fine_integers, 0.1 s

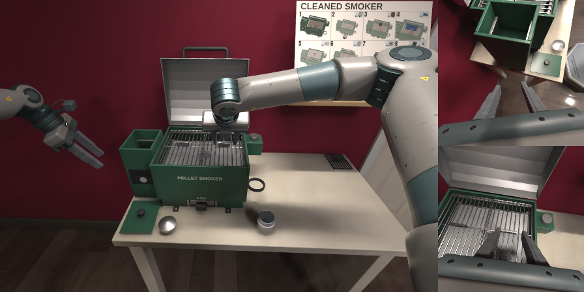R 698 -230 225, 54 -19 -82, -34 -94 0, 56. L 799 202 172, 9 -41 -91, -100 -7 -7, 55. Base. Head -18 34. Camera 142 -27 606, 79 -25 -56, -31 -95 0
69811,-22993,22466,28591,-5038,8993,5647,79943,20158,17184,20691,-19584,5215,5541,0,0,0,-3127,5942

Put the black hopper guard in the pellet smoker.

67228,-26895,24734,28602,-5042,8986,5647,77122,19482,15976,18096,-22721,6202,5541,-6,10,-2,-3099,5940
